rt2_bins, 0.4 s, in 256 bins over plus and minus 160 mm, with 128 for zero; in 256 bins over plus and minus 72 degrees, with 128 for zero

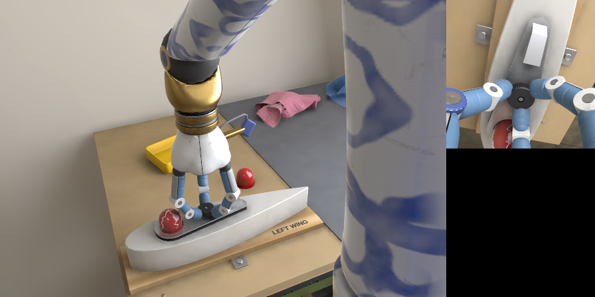R 393 42 924, 0 0 -100, -96 27 0, 19, tips 0 -18 146, 16 9 145, -14 9 145. Base. Camera -39 167 1306, 80 -30 -52, -38 -92 -5

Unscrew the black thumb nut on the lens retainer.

0 129 128 129 128 128 137 247 128 123 131 132 131 132 124 131 132 128 128 128
